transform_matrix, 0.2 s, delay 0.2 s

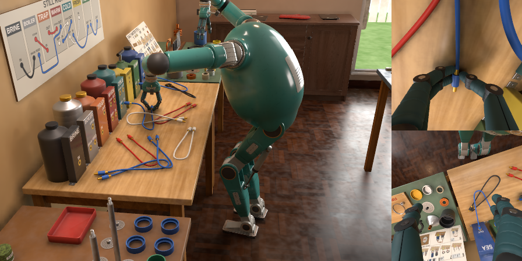R 327 -177 300, 0 0 -100, 0 100 0, 126, tips 0 -75 146, 12 74 147, -12 74 147. L 457 254 17, 7 -2 -100, 89 46 6, 8, tips 0 13 145, 12 -10 146, -12 -15 146. Base. Camera -459 1879 821, 34 -82 -45, -93 -37 -2
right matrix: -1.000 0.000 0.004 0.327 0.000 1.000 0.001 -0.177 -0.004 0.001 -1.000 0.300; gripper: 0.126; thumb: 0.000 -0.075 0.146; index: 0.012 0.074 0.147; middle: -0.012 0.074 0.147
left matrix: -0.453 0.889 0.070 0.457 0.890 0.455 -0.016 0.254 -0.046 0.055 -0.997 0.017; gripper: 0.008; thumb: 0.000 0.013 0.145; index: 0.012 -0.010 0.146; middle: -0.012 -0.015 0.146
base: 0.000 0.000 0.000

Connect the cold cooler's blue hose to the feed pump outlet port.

right matrix: -1.000 0.000 0.003 0.327 0.000 1.000 0.001 -0.176 -0.003 0.001 -1.000 0.301
left matrix: -0.454 0.888 0.071 0.457 0.890 0.456 -0.016 0.255 -0.047 0.056 -0.997 0.016; gripper: 0.010; thumb: 0.000 0.016 0.145; index: 0.012 -0.015 0.146; middle: -0.012 -0.015 0.147
